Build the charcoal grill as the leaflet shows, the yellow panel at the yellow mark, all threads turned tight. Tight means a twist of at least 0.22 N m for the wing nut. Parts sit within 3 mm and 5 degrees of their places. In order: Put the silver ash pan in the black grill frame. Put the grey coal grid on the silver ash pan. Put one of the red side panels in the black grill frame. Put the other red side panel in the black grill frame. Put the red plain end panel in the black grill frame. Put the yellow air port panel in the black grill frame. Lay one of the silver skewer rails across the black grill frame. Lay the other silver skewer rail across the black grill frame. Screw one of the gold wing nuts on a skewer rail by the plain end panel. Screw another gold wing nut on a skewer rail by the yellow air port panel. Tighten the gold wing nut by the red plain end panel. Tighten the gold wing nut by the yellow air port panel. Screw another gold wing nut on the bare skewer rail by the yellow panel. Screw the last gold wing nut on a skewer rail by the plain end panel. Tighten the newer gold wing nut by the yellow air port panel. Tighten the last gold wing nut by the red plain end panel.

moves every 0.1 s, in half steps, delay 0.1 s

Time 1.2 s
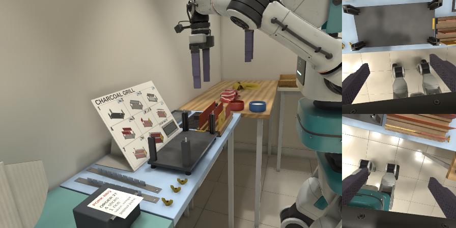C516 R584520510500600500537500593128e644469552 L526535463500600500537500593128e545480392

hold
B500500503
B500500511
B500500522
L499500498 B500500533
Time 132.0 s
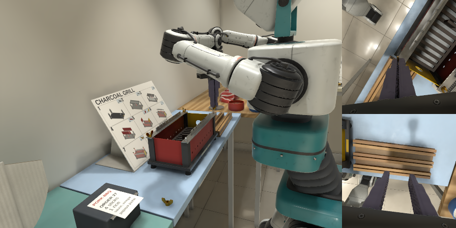C516 R553556545500600500545500589040e626509549 L541565494500600500403500477002e503498428

L497506512
L500506504503500501500
L501506502
L500508500
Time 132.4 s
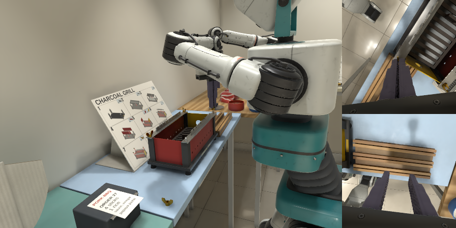C516 R553556545500600500545500589040e626509549 L540567496500600500403500477002e504500430

L500510500
L500510500
L500512500
L500512500
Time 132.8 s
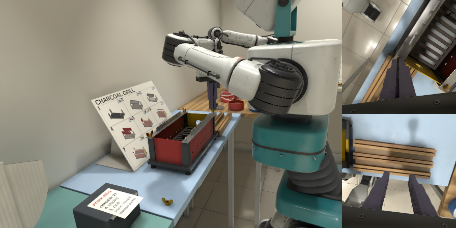C516 R553556545500600500545500589040e626509549 L540569496500600501403500477002e504501430

L500508500
hold
hold
L500502500500500500513
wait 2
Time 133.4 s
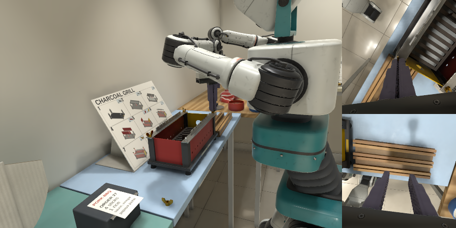C516 R553556545500600500545500589040e626509549 L540570496500600500403500477002e504502430

hold
L500500500
hold
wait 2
L500472500
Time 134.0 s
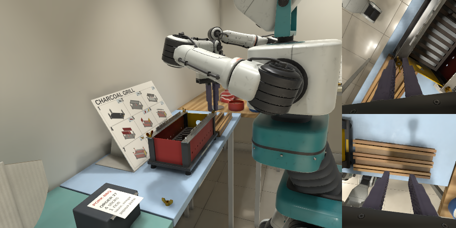C516 R553556545500600500545500589040e626509549 L540570496500600500403500477015e504502430

R498500496500502500500 L498446496500498500500e507470492
R495504480500510500500 L488448475500492500500e491464476
R490508460500520500500 L477460451500486500500
R483512441499528498500 L464478429500480500500
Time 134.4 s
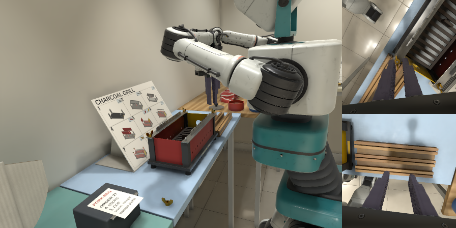C516 R553556542499600500550500587040e625509549 L538561493500600500404500473015e503497427

R479514432500534500500 L457494414498480501500
R479514428500536500500 L455500409498480501500e445490417
R482514429500538500500 L456500406499480498500e451488410
R480514430498538501500 L454500407499480498500
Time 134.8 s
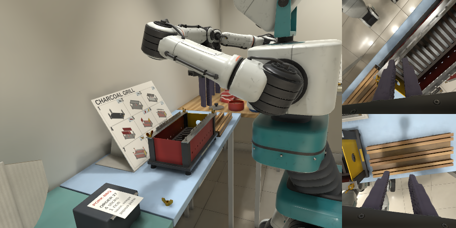C516 R549560527500600501570500571040e620507549 L529559474500600501409500458015e492494412

R479514428498536501500e461480492 L454502407497480499500
R479516428498536501500 L455502409498480501500
R481514427498538501500 L456500406498480501500
R482514429500538500500 L456500406497478499500e483506399
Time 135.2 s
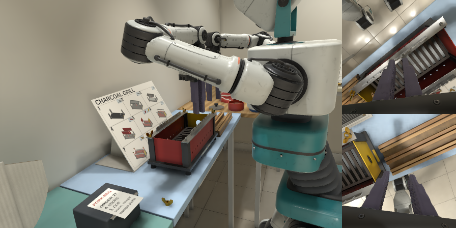C516 R544563511500600500587500549040e611504547 L519559453500600501417501445015e483494390

R481514432500534500500 L455502409497478499500e491508396
R483512446498528501500 L455508409498476501500e495520396
R488508461498520501500 L455514410498476501500e501528395
R494504478498512501500 L456524412498478501500e509534396
